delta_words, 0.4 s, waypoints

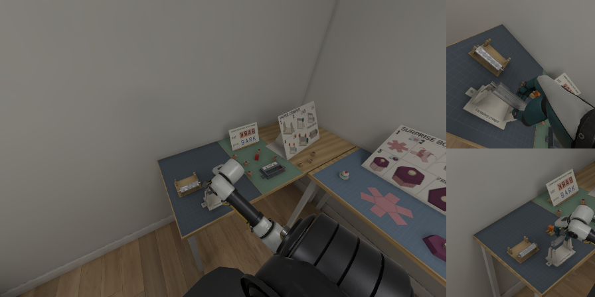R -9 614 474, 11 99 6, -47 0 88, 22, tips 15 28 124, 25 65 126, 7 66 125, -10 43 56, -22 41 51. Base. Head -41 39. Camera 731, 0 64 77, 100 0 0

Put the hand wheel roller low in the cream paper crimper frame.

R right 1 down 10 away 1 tipnear 1 cw 1 tipleft 1 close 15t502523493i497487496m499489496r500499500l501499501 B500500500 E501500
